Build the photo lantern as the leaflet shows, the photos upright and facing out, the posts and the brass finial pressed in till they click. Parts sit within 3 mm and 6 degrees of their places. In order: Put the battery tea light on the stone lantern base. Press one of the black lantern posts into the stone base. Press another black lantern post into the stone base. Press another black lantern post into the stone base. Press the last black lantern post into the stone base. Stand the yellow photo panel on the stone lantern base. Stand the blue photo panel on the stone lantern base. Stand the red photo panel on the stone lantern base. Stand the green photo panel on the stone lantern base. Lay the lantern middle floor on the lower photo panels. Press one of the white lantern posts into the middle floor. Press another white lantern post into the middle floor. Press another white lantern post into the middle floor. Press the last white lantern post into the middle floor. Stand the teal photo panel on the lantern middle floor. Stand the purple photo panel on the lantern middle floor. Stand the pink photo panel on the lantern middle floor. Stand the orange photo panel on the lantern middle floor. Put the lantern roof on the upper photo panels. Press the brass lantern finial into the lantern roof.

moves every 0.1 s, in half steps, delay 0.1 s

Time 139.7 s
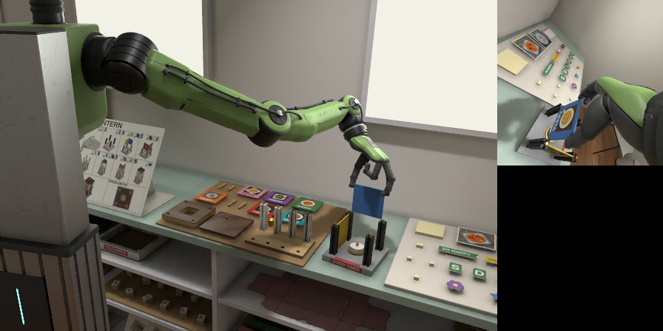C521 R586621533487597479577497437081t515498625i524595625m506593626r490542559e514572512

R498504499
hold
hold
hold
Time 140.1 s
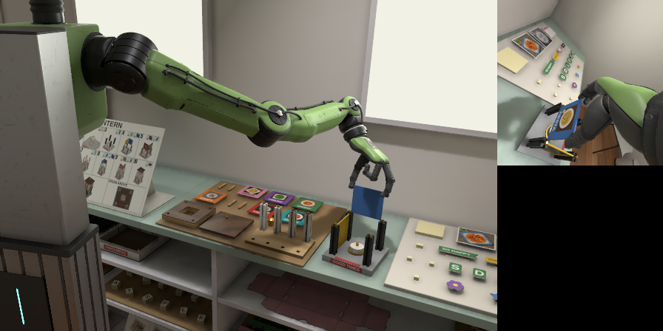C521 R586622533486597478577497437081t515498625i524595625m506593626r490542559e514572513

R498504499
R500508500501502498500
R500508500
R500506500
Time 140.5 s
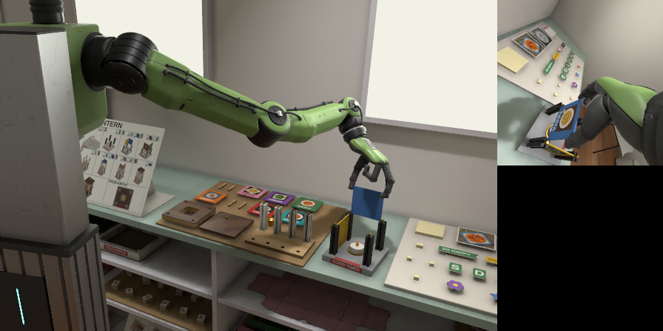C521 R586623533486597479577497436081t515498625i524595625m506593626r490542559e514573513

R500506500
R500508500
hold
hold
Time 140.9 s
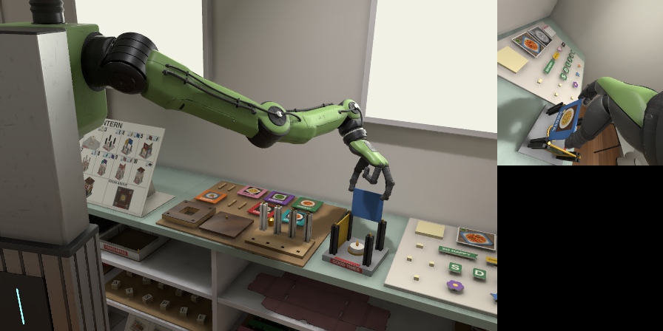C521 R586624533486597479577497436081t515498625i524595625m506593626r490542559e514573513

hold
R499506502501498498500
R499512502
R500520500
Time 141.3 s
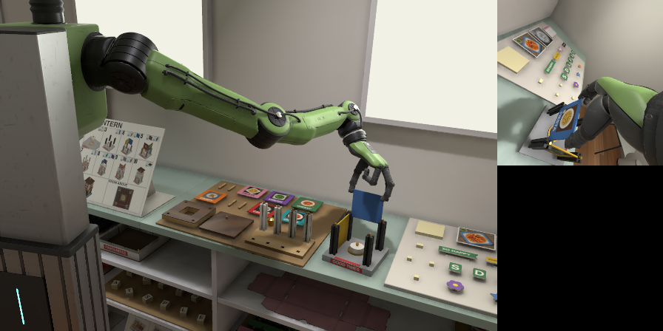C521 R586626533487597479577497437081t515498625i524595625m506593626r490542559e513574513

R500524500503500499500
R500530500
R498532499503500499500
R498530499503500497500
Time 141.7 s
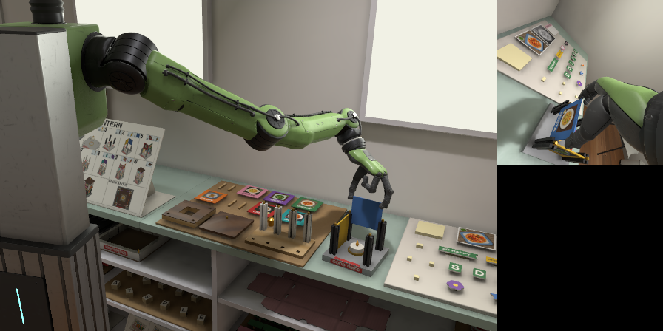C521 R586632533488597481577497437081t515498625i524595625m506593626r490542559e512575513

R500526500
R500524500503500499500
R500520500503500499500
R499514502
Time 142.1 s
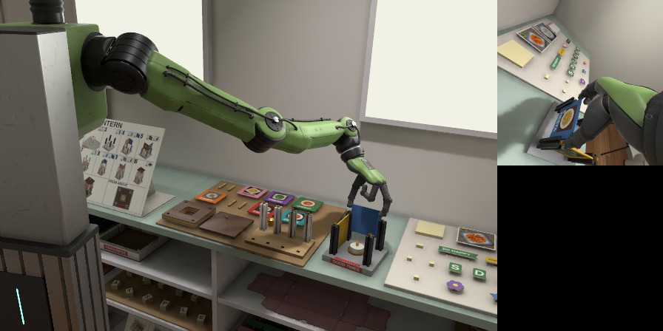C521 R586637533489598483577497437081t515498625i524595625m506593626r490542559e511577514

R498508499501500498500t500505500i500496500
R500504500t500502500i500499500
Rt500499500i500501500m500501500
Rt500498500i500502500m500503500
